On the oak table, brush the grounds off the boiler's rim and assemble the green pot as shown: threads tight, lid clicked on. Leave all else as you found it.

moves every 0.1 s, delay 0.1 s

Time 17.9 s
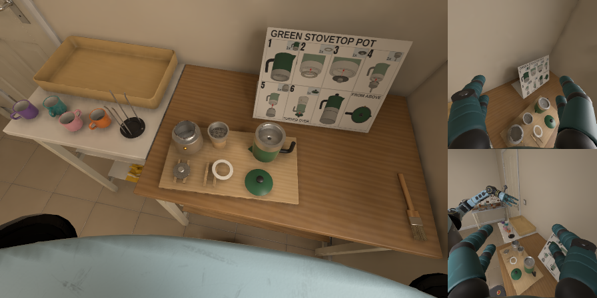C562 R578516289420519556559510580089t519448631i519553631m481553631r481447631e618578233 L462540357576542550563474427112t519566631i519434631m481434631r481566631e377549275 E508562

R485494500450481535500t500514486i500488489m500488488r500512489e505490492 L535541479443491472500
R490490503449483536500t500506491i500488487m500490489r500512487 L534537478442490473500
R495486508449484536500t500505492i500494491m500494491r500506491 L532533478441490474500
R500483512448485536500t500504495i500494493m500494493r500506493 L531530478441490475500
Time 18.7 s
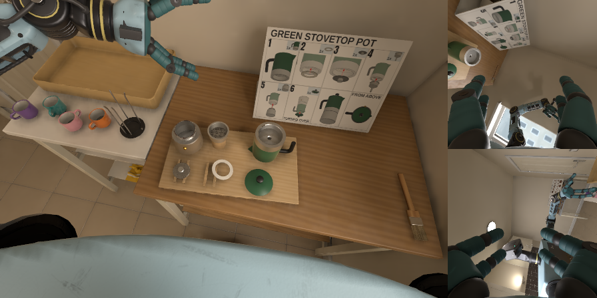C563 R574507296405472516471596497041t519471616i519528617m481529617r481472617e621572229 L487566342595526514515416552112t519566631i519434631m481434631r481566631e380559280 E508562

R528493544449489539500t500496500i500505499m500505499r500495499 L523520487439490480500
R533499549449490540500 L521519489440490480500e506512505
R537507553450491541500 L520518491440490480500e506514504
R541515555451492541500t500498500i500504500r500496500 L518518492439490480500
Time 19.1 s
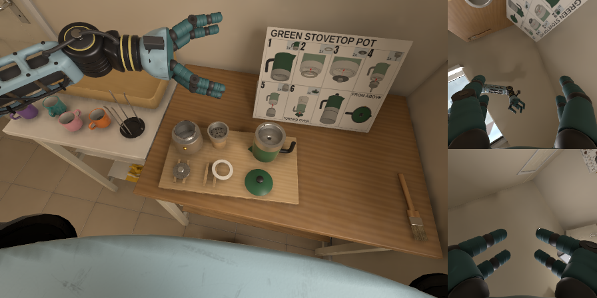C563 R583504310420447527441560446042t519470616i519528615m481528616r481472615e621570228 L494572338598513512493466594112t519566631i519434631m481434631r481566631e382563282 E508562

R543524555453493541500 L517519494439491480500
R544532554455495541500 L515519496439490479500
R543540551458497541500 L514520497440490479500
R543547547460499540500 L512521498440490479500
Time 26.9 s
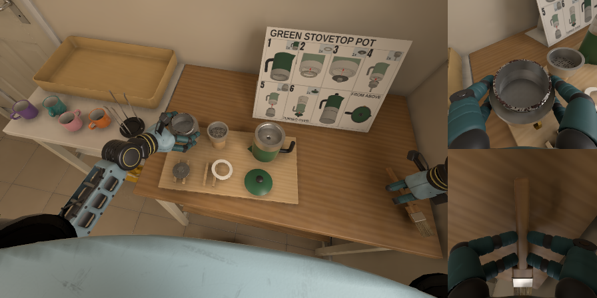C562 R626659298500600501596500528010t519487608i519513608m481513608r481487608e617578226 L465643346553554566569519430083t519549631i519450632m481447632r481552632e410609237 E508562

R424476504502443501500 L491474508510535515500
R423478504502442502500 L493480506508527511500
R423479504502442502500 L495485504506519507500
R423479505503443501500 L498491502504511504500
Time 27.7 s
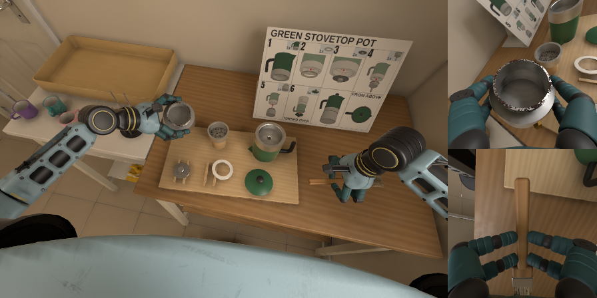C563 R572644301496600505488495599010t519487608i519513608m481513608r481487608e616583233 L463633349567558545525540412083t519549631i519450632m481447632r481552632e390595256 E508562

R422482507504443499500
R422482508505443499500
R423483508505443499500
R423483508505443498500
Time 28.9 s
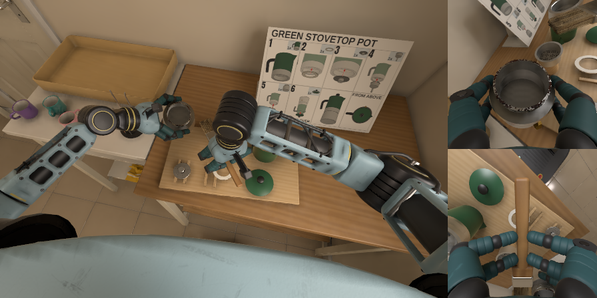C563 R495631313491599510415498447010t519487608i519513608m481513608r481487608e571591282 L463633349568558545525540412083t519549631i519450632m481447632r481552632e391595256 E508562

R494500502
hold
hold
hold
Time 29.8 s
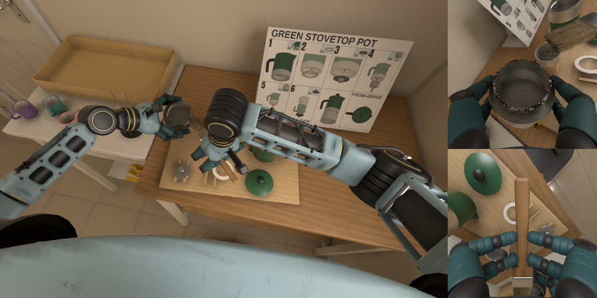C563 R493631314490599510418498443010t519487608i519513608m481513608r481487608e569591283 L463633349568558545525540412083t519549631i519450632m481447632r481552632e391595256 E508562

hold
hold
hold
R498500500501501498500
R496501503501501497500
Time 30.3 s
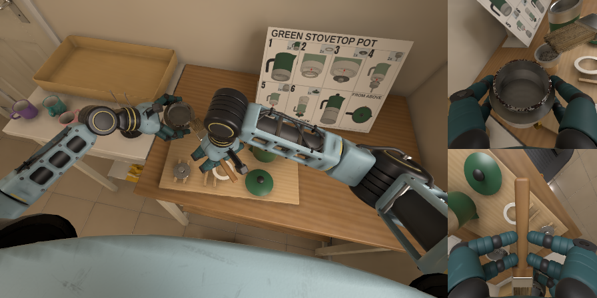C563 R493631314490599510418498443010t519487608i519513608m481513608r481487608e569591283 L463633348568558545525540412083t519549631i519450632m481447632r481552632e391595256 E508562

R493504506501501495500
R492506508501501494500
R495506510502499494500
R500505513502497495500
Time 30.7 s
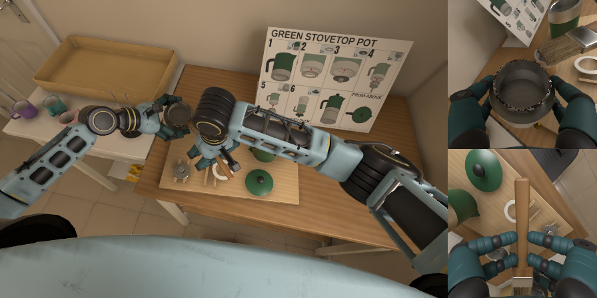C563 R490633317498599511418504443010t519487608i519513608m481513608r481487608e563589285 L463633348568558545525540412083t519549631i519450632m481447632r481552632e391595256 E508562

R506501517503493496500
R509497521503490496500
R509493524503488496500
R507491526503487495500
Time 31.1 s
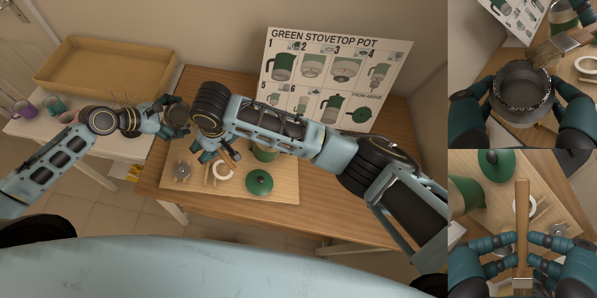C563 R493633324502599514425510435010t519487608i519513608m481513608r481487608e563586288 L463633349567558546526540412083t519548631i519449632m481446631r481551632e391595256 E508562

R502489527503486495500
R498488526503486494500r500508495 Lt499489501i501526500m501528501r501477500
R494488523503486494500
R492490518503486494500m500489492r500507496 L502499498501501500500i501527499m501530500r501477499
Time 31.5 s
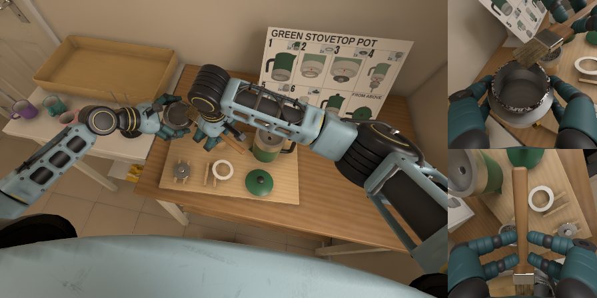C563 R493630333505598518436517425010t519487608i519513608m481514609r481488607e561582290 L463633348567558546526539412083t519548632i519449632m481446631r481551632e391595256 E508562

R490491514503486495500 L501499498501501500500t500486500i501526499m501529500r501476499
R488492511504485495500
R486493509504485495500 Lt500487500i501527499m501527500r501476499
R487495505503485494500 Li501527500m501529500r501475500
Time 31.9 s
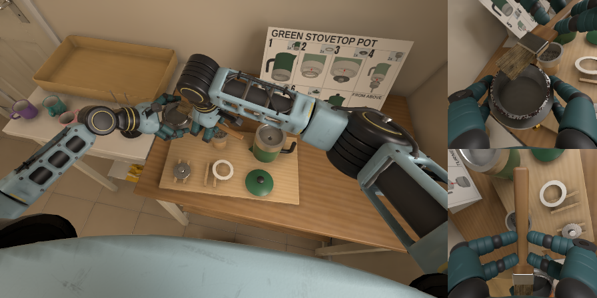C563 R489627339508597523454524414010t519487609i519513608m481514608r481487608e554576293 L464633348568558545526539412082t519547631i519449631m481447631r481552631e391595255 E508562

R491497501503486494500 Li501526500m501527500r501474500
R494498498503486495500
R500500496503486495500
R504500495503485495500
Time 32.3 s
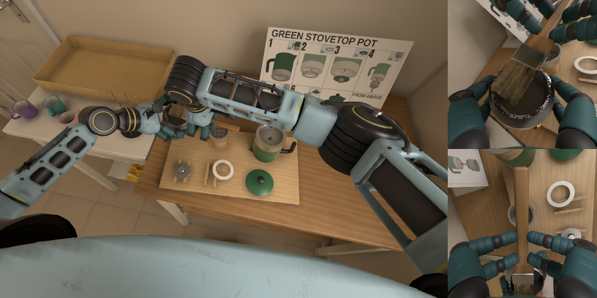C563 R486626339511595528472530409010t519487609i519513608m481514608r481487608e551574294 L464633348568558545525540412082t519547631i519450631m481447631r481552631e391595255 E508562

R509501495503485495500
R513501497503486494500
R516501499503486494500
R518501502503486494500
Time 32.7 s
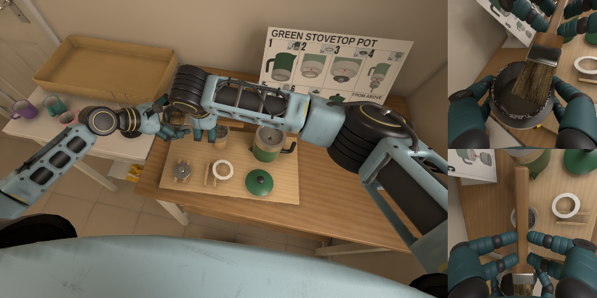C563 R490627339512593534491535407010t519487609i519513608m481514608r481487608e556574295 L464633348568558545525540412082t519547631i519450631m481447631r481552631e391595256 E508562

R519500506503486495500
R520499509502486495500
R520497513502486494500
R519495517502486494500
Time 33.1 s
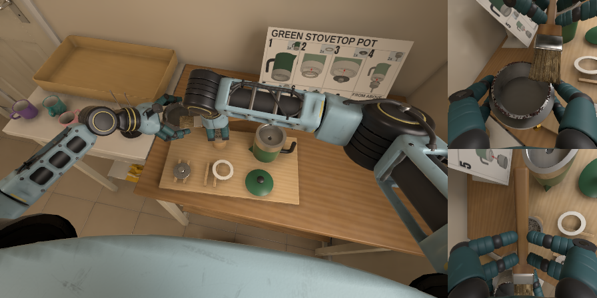C563 R496627342511592538510537408010t519487609i519513608m481514608r481487608e562572295 L464633348568558545525540412082t519548631i519450631m481447631r481552631e391595256 E508562

R516493522503485494500
R513491524503486495500
R510490524503487495500
R508488521503489495500
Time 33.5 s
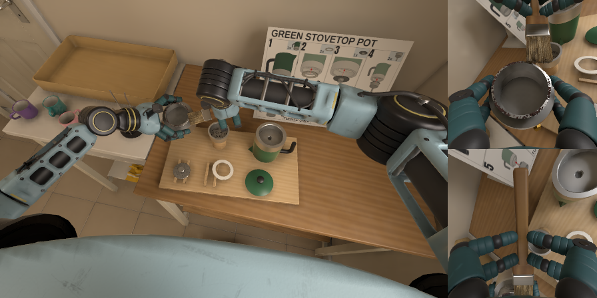C563 R501624351510590543528539412010t519487609i519513608m481514608r481487608e565568296 L464633348568558545525540412082t519548631i519450631m481447631r481552631e391595255 E508562

R508486515503491496500
R510484509502494498500
R513484504
R516485502t500507495r500508496
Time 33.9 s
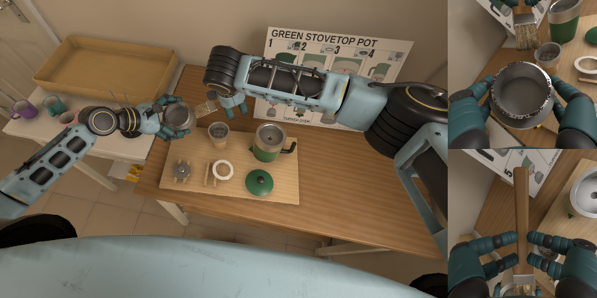C563 R504619356510588546537540416010t519487609i519513608m481514608r481487608e568565296 L464633348568558545525540412082t519548631i519450631m481447631r481552631e391595255 E508562

R516488501
R513492501
R508495500
hold
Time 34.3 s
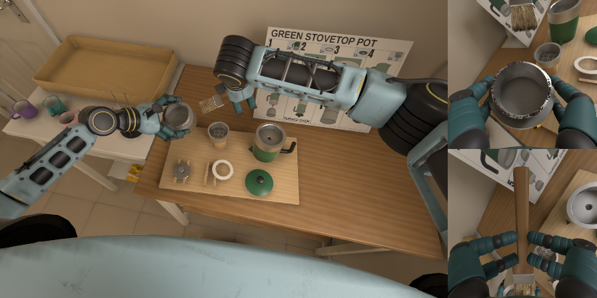C563 R508616357509588546537540416010t519487608i519513608m481514608r481487608e571564296 L463633348568558545525540412082t519548631i519450631m481447631r481552631e390595255 E508562

hold
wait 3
R502500498
hold
hold
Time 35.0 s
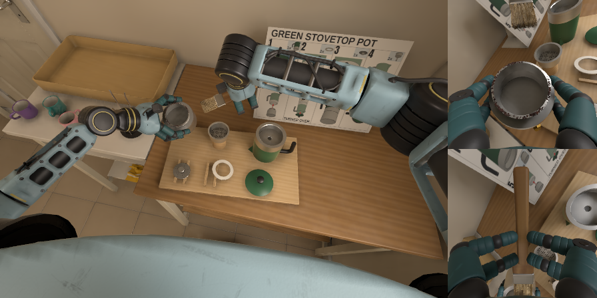C563 R509616356510588546537540416010t519487608i519513608m481514608r481487608e572564296 L464633348568558545525540412082t519548631i519450631m481447631r481552631e391595255 E508562

R502499498
hold
hold
hold
R497500497500499500500
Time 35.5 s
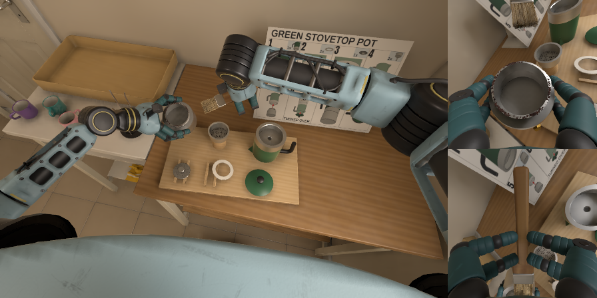C563 R509616356510588546537540416010t519487608i519513608m481514608r481487608e572564296 L463633348568558545525540412082t519548631i519450631m481447631r481552631e390595255 E508562

R493500495500499499500
R486501493499499498500
R480503491498499497500
R476506490498499497500
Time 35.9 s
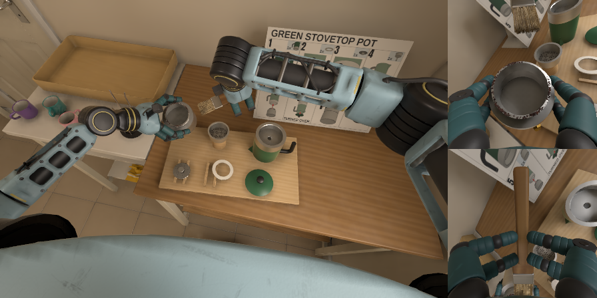C563 R504617355511589545539538416010t519487608i519513608m481514608r481487608e568564297 L463633348568558545525540412082t519548631i519450631m481447631r481552631e390595255 E508562

R477509491498499497500
R481511493499500498500
R487513494499501500500
R492513492499504502500
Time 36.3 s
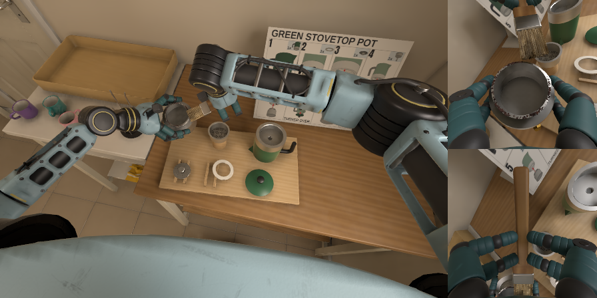C563 R497621352514589543540535415010t519487608i519513608m481514608r481487608e560565297 L464633348568558545525540412082t519548631i519450631m481447631r481552631e391595255 E508562

R494512488499507503500
R492510482500510504500
R490509479500513505500
R488507479500514505500
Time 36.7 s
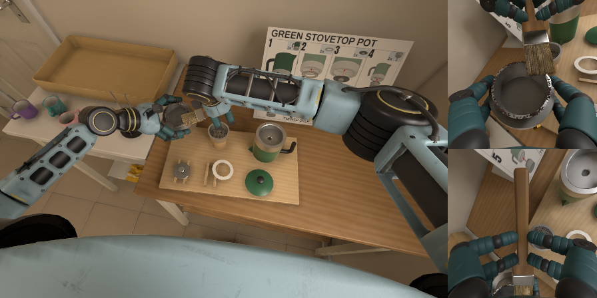C563 R494625347514590541529536411010t519487608i519513608m481513608r481487608e558569296 L464633348568558545525540412082t519548631i519450631m481447631r481552632e391595255 E508562

R486506481499515505500
R484505485499515505500
R483503488499515505500
R483502492499515505500
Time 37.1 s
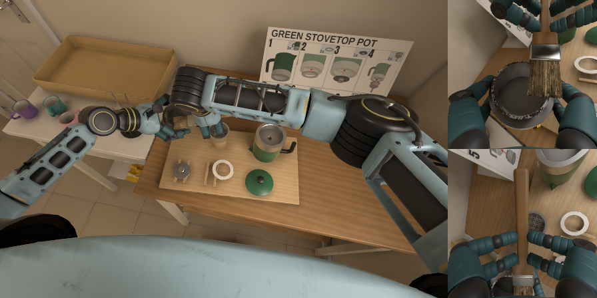C563 R488627342515592537510536407010t519487608i519513608m481513608r481487608e552571295 L464633348568558545525540412082t518548631i519450631m481447631r481552632e391595256 E508562

R484500495499515505500
R487500499500515506500
R490499501500515506500
R493498502500515506500t500507494i500491494r500507497
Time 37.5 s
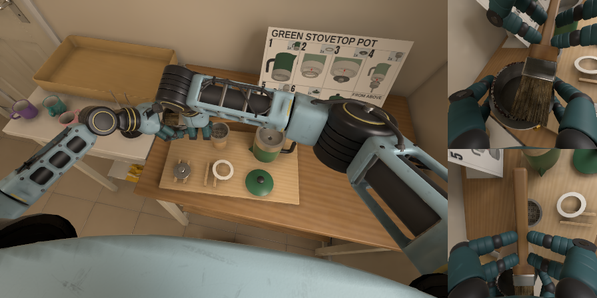C563 R483627341515593533490535407010t519487609i519513608m481515608r481488607e547573294 L463633349568557545525540412081t518547631i519450631m481448632r481552632e391595256 E508562

R497497503500515505500
R502497502500515505500
R506498502500515506500m500487491r500504498
R510499500500516506500
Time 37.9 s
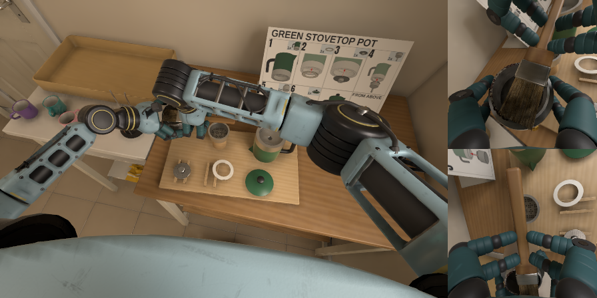C563 R483627342514594530473533410010t519486608i519513608m481516609r481489608e546573294 L463633349568557545525539412081t519547631i519449632m481447632r481551632e391595256 E508562

R513500497499517506500
R515501493499517506500
R516503490499517506500
R515505486499517506500e516508498
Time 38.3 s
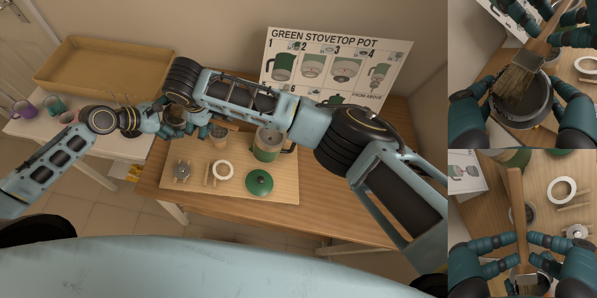C563 R487628340512596527455529416010t519486608i519513608m481516609r481489608e551576293 L464633349568558545525539412081t519547631i519449632m481447632r481551632e391595256 E508562

R513506483499517506500
R511507480499517506500 Li501526500m501527500r501475500
R509508478499516506500
R506507476499515505500 L500498498
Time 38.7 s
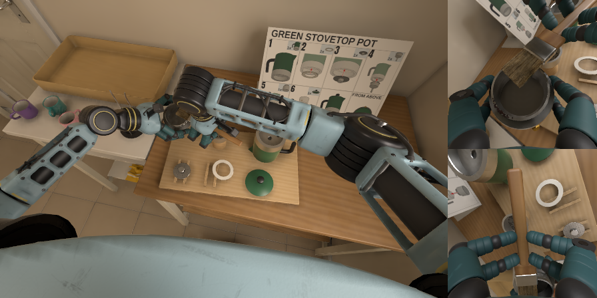C563 R490630333510597524438525426010t519486608i519513608m481514608r481488608e556580292 L464634348568558545525539412081t519547631i519450632m481448632r481552632e391595256 E508562

R503506476499514504500
R502501477499511503500
R503496479499507502500
R507492480r500507497
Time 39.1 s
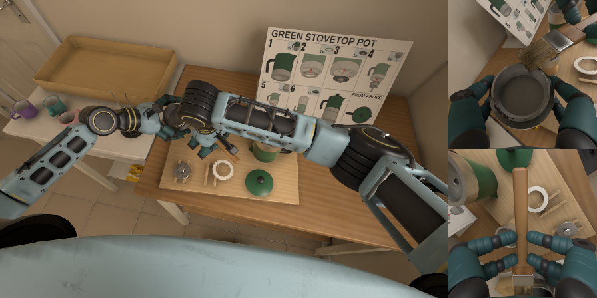C563 R491631326509597523427522435010t519486608i519513608m481513608r481487608e558583290 L464633348568558545525540412081t519547631i519450632m481448632r481552632e391595256 E508562

R511491481
R511493484
R510495487
hold
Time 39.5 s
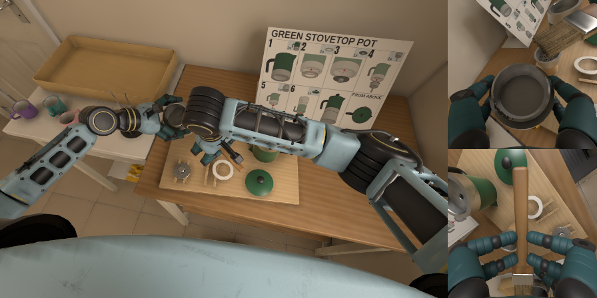C563 R494629320508597522426521436010t519486608i519513608m481513608r481487608e563585288 L464633348568558545525540412081t519547631i519450632m481448632r481552632e391595256 E508562

hold
hold
hold
R501498500500498500500 L501498498500500501500i501525500m501526500r501474500
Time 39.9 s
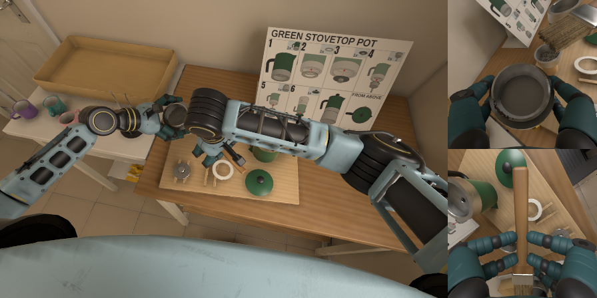C563 R495628320509597522426521436010t519486608i519513608m481513608r481487608e564585288 L464633348568558545525540412081t519547631i519450632m481448632r481552632e391595256 E508562

R501497501500496500500 L502497497500501503500
R501495505501492500500 L504496496500502505500
R500493508502488500500m500490493r500508496 L505495495500503507500
R500492511503484500500 L506494495500504508500i501525499m501526500r501474500
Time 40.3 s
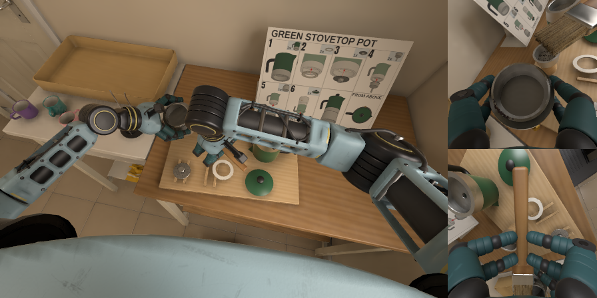C563 R495627321507597523432522430010t519486608i519513608m481513608r481487608e564584289 L465633347566561544521541411081t519547631i519450632m481448632r481552632e390594257 E508562

R500491512503482499500 L505494494500505509500
R500490513503481499500 L506494493499506510500
R500490513503481498500 L506493493499506510500
R500490513504481498500 L507493494499506510500
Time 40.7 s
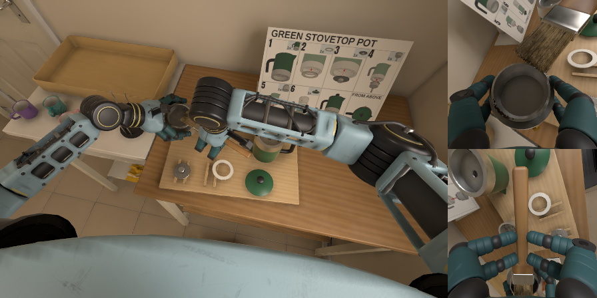C563 R494624326503596527450525417010t519486608i519513608m481513608r481487608e566580291 L466631346561569539511542410081t519547631i519450632m481448632r481552632e390593260 E508562

R500491513504481498500 L507493493499506510500
R500491513504481498500 L507494493499506510500
R500491514504481498500 L507493493499506510500i501524499m501526500r501475500
R500492514504481498500 L507493494499507510500
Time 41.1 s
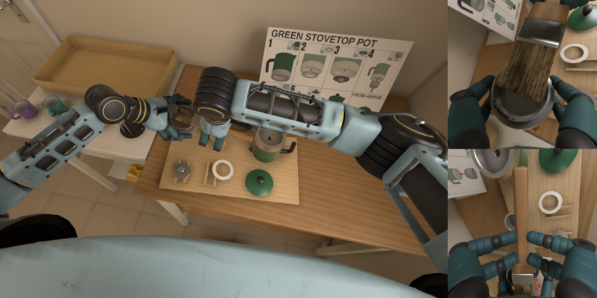C563 R494621331499595531469529410010t519486608i519513608m481513608r481487608e567577292 L468630344555576535500541409081t519547631i519450632m481448632r481552632e390592264 E508562

R499492514505481498500 L506493494499507509500i501524500m501526500r501474500
R499493514505482498500 L506494494499506509500i501524500m501525500r501474500
R499494514505482497500 L506494494499505508500
R499497513505483497500 L505495495499504506500i501524500m501525500r501474500
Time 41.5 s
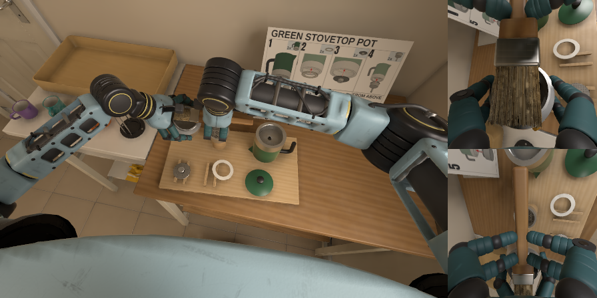C563 R493619337494593535491535407010t519486608i519513608m481513608r481487608e569574293 L470628342549582529489539409081t519547631i519450632m481448632r481552632e392592268 E508562

R498498511505485497500 L504496496499503504500i501524500m501526500r501474500
R498500508504488498500 Li501524500m501525500r501474500
R499500505502492499500 Li501524500m501525500r501474500
R500500502501495500500 Li501524500m501525500r501474500
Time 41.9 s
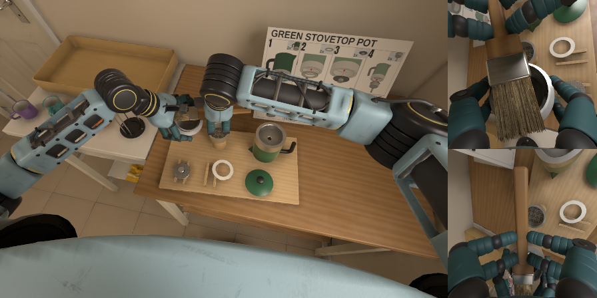C563 R492619341491592539510540409010t519486608i519513608m481513608r481487608e569571294 L471628341546585527484538409081t519547631i519450632m481448632r481552632e393592271 E508562

R501500500501498500500t500507496i500492495r500508495 Li501524500m501525500r501474500
Li501524500m501525500r501474500
Li501524500m501525500r501474500
Li501524500m501525500r501474500
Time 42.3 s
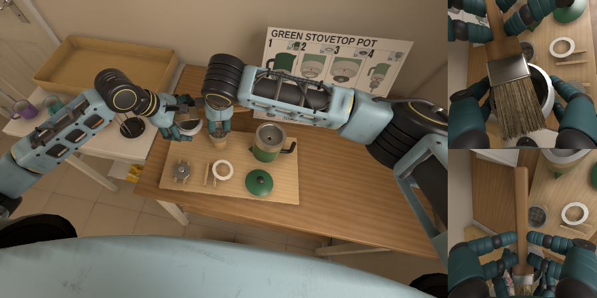C563 R492619342490591539512540409010t519486608i519513608m481513608r481487608e570571294 L471628341546585527484538409081t519547631i519450632m481448632r481552632e393592271 E508562

Li501524500m501525500r501474500
R500501499500501500500 Li501524500m501525500r501474500
R499503500499501499500 Li501524500m501525500r501474500
R498505502499501498500 Li501524500m501525500r501474500
R498506503499501498500 Li501524500m501525500r501474500
R500506505 Li501524500m501525500r501474500
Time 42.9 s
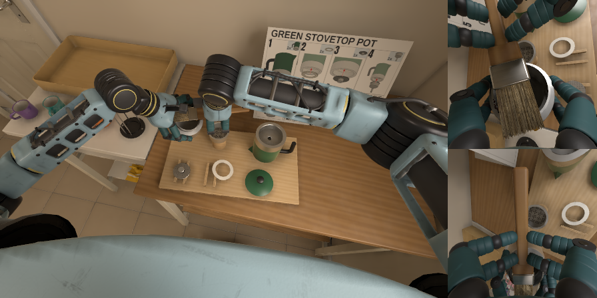C563 R491621343493592538511539409010t519486608i519513608m481513608r481487608e567572294 L471628341546585527484538409081t519547631i519450632m481448632r481552632e393592271 E508562

R502504506500500499500 Li501524500m501525500r501474500
R505502506 Li501524500m501525500r501474500
R507500507 Li501524500m501525500r501474500
R509499507 Li501524500m501525500r501474500
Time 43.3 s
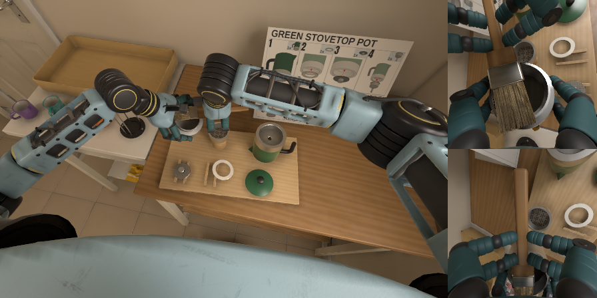C563 R492622345493592538512538408010t519486608i519513608m481513608r481487608e567572295 L471628341546585527484538409081t519547631i519450632m481448632r481552632e393592271 E508562

R510499506 Li501524500m501525500r501474500
R511499505 Li501524500m501525500r501474500
R511500505 Li501524500m501525500r501474500
R511500504 Li501524500m501525500r501474500
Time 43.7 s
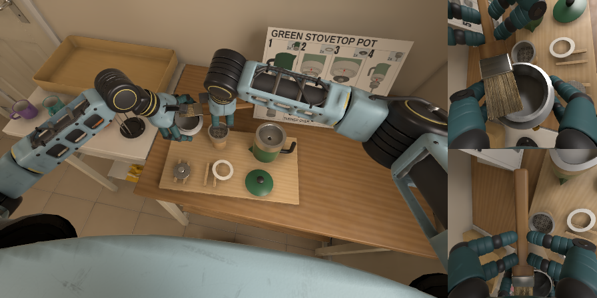C563 R495622348493592538512539408010t519487608i519513608m481513608r481487608e569571294 L471628341546585527484538409081t519547631i519450632m481448632r481552632e393592271 E508562

R511500503 Li501524500m501525500r501474500
R511498501 Li501524500m501525500r501474500
R511496499 Li501524500m501525500r501474500
R513493498 Li501524500m501525500r501474500
